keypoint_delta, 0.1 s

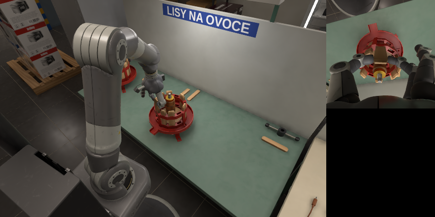R -88 692 751, 3 100 2, -53 -1 85, 32, tips 0 -29 158, 30 99 174, 0 26 160, -30 99 174. Base. Camera 926, -5 70 71, 100 7 0

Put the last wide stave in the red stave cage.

R500523500492499513508499488t500504499i500500500m500494497r500500500
